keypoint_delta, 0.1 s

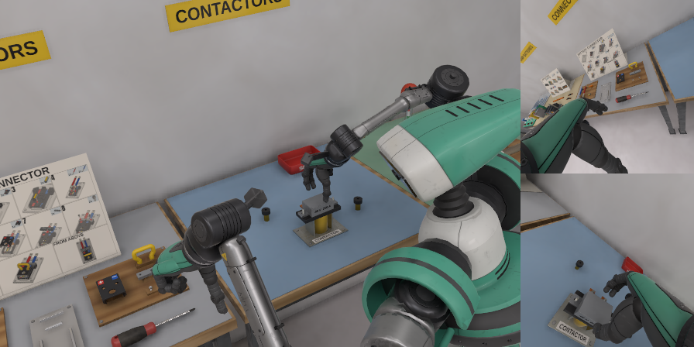R 89 764 1162, -1 100 1, -47 -1 88, 57, tips 15 11 124, 24 83 125, 6 83 125, -10 40 66, -21 39 59. L -165 595 627, 0 100 0, 81 0 -59, 96, tips 15 12 123, 23 -106 124, 6 -106 125, -10 -40 66, -21 -39 60. Base. Camera 896, -5 51 86, 100 9 0

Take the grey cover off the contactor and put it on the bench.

R500505501t500500500i500500500m500500500r500500500l500500499 L500500500t500500500i500500500r500500501l501500500 B500500500
